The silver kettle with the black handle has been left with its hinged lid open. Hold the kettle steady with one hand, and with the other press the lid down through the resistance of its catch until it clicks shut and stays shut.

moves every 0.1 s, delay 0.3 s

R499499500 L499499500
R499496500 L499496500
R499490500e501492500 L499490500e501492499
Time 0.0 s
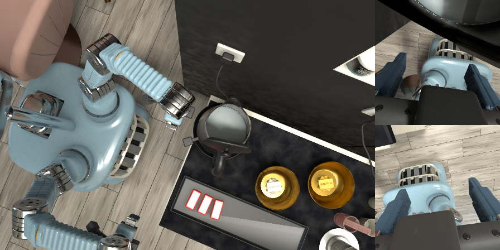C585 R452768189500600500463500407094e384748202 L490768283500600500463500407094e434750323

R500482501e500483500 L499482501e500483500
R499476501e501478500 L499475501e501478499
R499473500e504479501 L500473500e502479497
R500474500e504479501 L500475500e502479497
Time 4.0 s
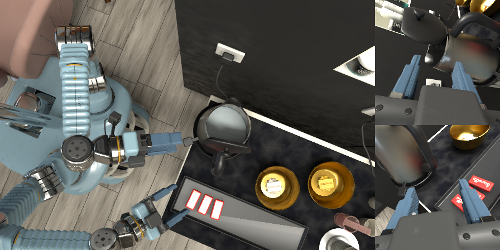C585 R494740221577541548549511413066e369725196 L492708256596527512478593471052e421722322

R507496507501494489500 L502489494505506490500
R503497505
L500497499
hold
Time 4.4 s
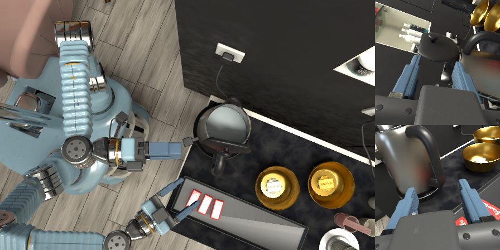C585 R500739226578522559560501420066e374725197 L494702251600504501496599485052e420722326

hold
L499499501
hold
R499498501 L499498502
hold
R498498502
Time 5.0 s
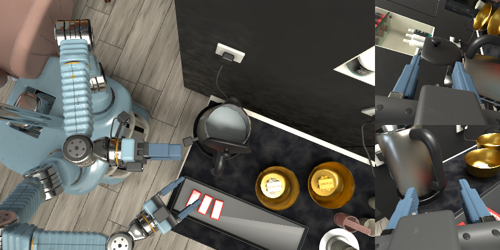C585 R500739226577521560561500421066e375725197 L494702251600503500497599485052e420722326

L499498501
R499498501
hold
R504499503 L505498499
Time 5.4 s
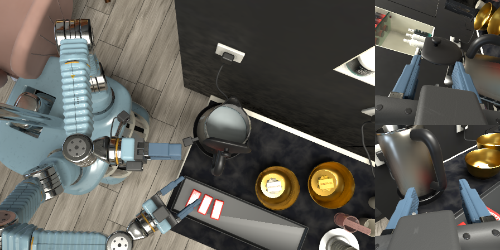C585 R500739226577521560561500421066e374725197 L494701251600503500497599485052e420722327

R513499507 L515497497501500499500
R522501513 L527497495
R528502518 L537497494
R529503520 L539497495
R527504520501500499500 L538497497
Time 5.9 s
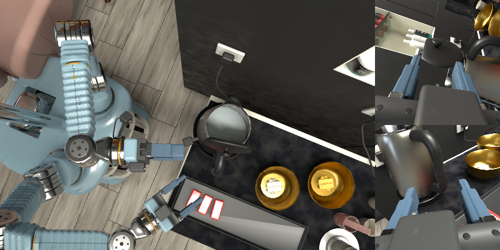C585 R504739228577521560561500421066e380725198 L498701250600503500497599486052e422722324

R523503518 L533498498
R518503514e520503511 L526499499501501499500
R512501510500500500460 L518498500
R507500508500500500460 L512498501
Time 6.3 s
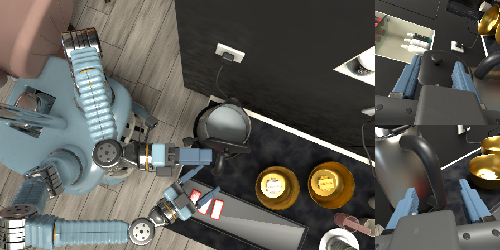C585 R516741237577521560562500421066e391726203 L515700248600503500497599486052e427723318

R504500504500500500460 L505498500
R501499502500500500460 L501499500500500500500
R499498500500500500464
hold
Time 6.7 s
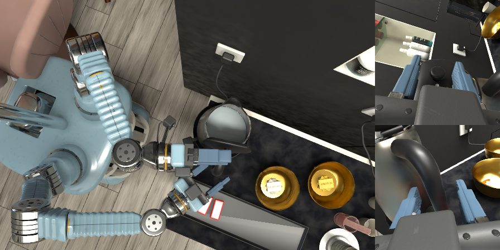C585 R521742241577521560562500421043e396727206 L523701248600502500498599487052e429724316

L499498500500500500467
hold
hold
hold
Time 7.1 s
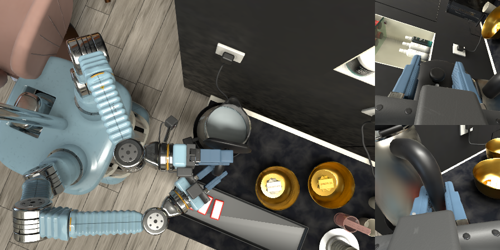C585 R521742241577521561562500421025e396727206 L523701248600502500498599487052e429724316

hold
hold
L498496500500500499494
hold
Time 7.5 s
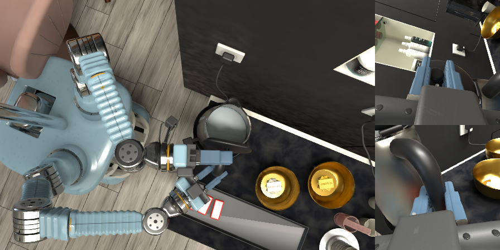C585 R521742241577521560562500421025e396727206 L523701248600503500497599487023e429724316

hold
hold
hold
hold
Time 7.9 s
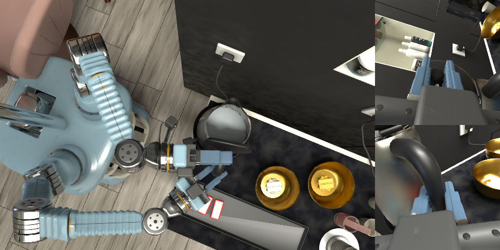C585 R521742241577521560562500421025e396727206 L523701248600503500497599487023e429724316

hold
R499498500
hold
hold
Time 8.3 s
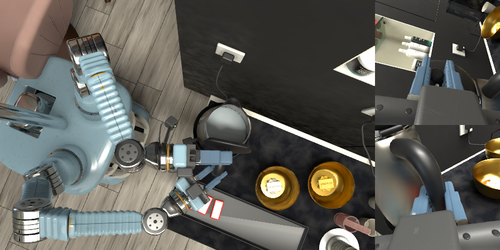C585 R521742241577521560562500421025e396727206 L523701248600503500497599487023e429724316

L499496505494500501500
L500496509488500502500
L501496512484500503500
L502497513482500504500
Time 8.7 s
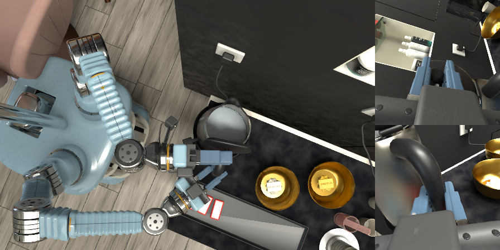C585 R521742241577521560562500421025e396727206 L523701248600503500497599486023e429724316

L502497513481500504500
L501497513481500504500
R498498500 L501498513481500504500
L501499514481500504500
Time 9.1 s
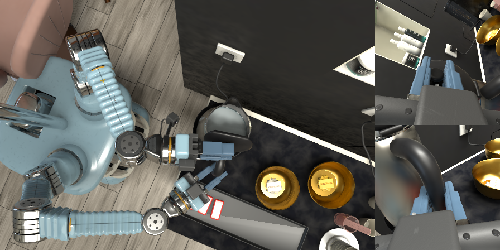C585 R521742241577521560562500421025e396727206 L524701253600508498492592462023e428724320

L501501514481500504500
L501502513481500504500
L501503512481499504500
L501504512482499504500
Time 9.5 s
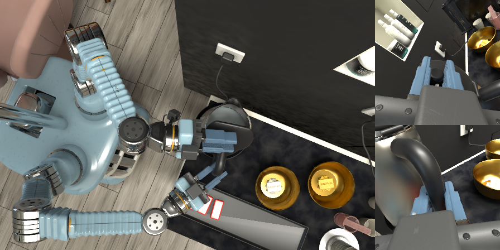C585 R521742241577520561562499421025e396727206 L525701258599513495487579440023e427724324

L501505512482500504500
L501507512481500505500
L502508511481500505500
L501509510482500505500
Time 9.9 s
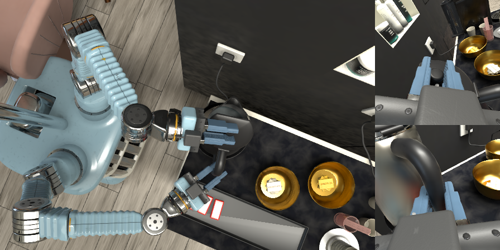C585 R521742241577520561562499422025e396727206 L526704263598517490483555418023e425724330

L501509509483499504500
L501510508483499504500
L501509507485500504500
R499498500 L501508506487500504500
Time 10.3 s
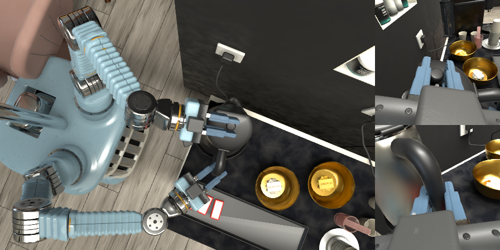C585 R521742241577520561562499422025e396727205 L527708267597519485480528406023e422724335

L500508505489500503500
L500507503492500503500
L500506502495500502500
L500505502497499501500
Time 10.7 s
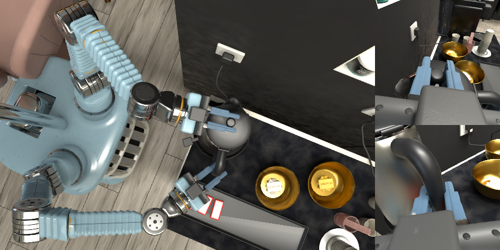C585 R521742241577521560562499421025e396727206 L527711270596520480479505402023e420725339

L500504501499499501500
hold
hold
L499497500500500500500
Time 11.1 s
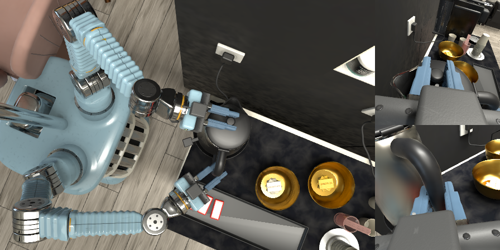C585 R521742241577520561562499422025e396727205 L527713270596520479479496402023e420725340

hold
hold
hold
L498497500
hold
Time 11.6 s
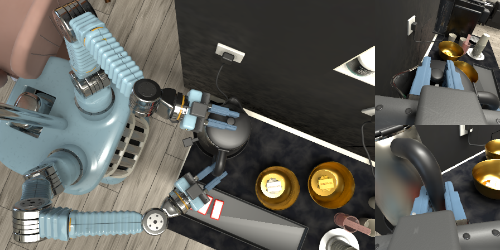C585 R521742241577521560562499421025e396727206 L527713270596520479479496402023e420725340

L499497500500500500500
hold
hold
hold
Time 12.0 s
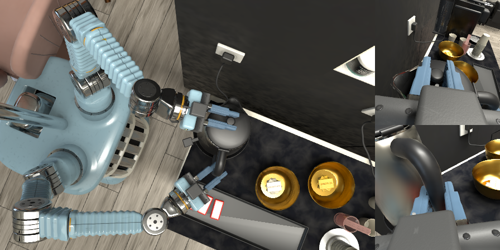C585 R521742241577520560562499421025e396727206 L527713270596520479479497402023e420725339

R499498500501500500540 L499499500499500500529
R499498500501500500540
R499499500500500501533
hold
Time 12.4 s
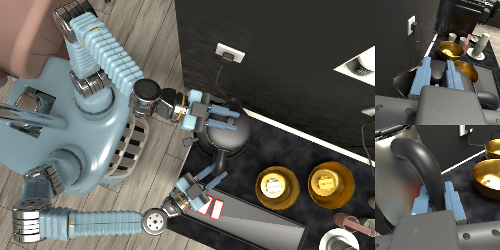C585 R521742241577520560562499421033e396727205 L527713270596520478479496402027e420725339

hold
hold
R496498498 L496499501
R490497494 L489500503
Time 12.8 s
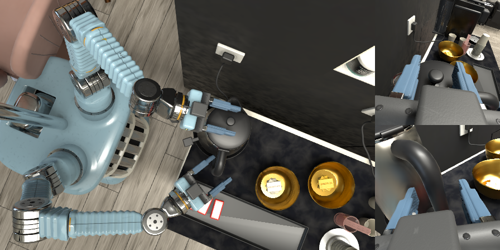C585 R521742241577521560562500421066e396727206 L527713270596520478479496402052e420725339

R483494487 L479498505
R474492480 L468494507
R467490476 L460491509
R464489474 L456489510
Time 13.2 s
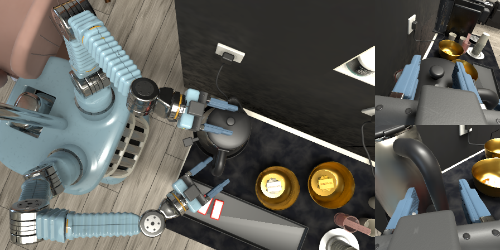C585 R518741238577521560562500421066e392726204 L523713271596520478479496402052e417725342

R467489475 L459490510
R472491479 L467492508
R480494486 L477494505
R490497493 L488496502
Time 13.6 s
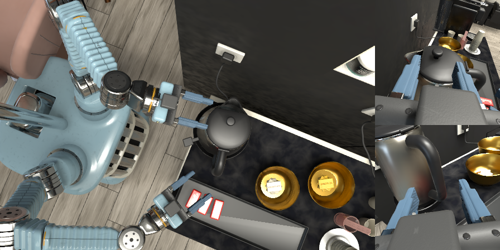C585 R504737227577520560562500421066e379725198 L506710275596520478479496402052e410728351

hold
hold
hold
R499498501
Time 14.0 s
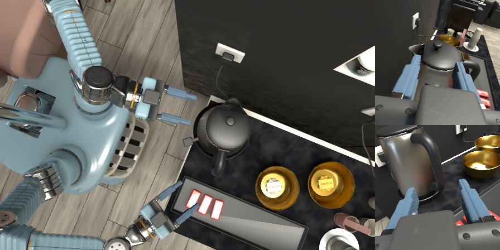C585 R499736223577521560562500421066e374725196 L500709277596520478479496402052e408729353

hold
L499498500
hold
L499498499
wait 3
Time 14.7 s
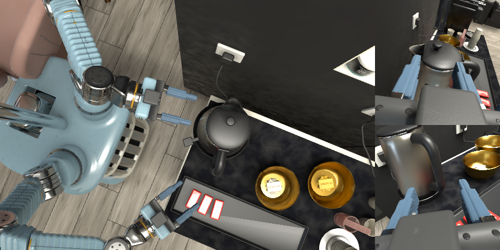C585 R499736224577521560562500421066e374725196 L500708276596520478479496402052e408729353

hold
hold
hold
hold
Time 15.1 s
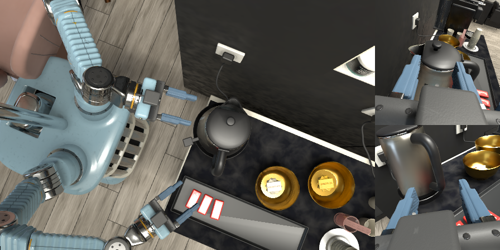C585 R499736224577521560562500421066e374725196 L500708276596520478479496402052e408729353

hold
hold
hold
hold
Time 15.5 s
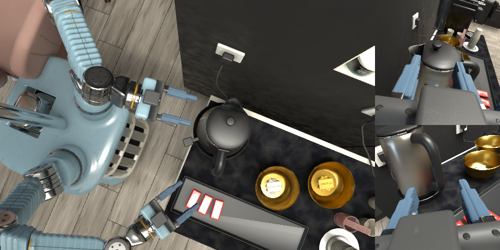C585 R499736224577521560562500421066e374725196 L500708276596520478479496402052e408729353

done
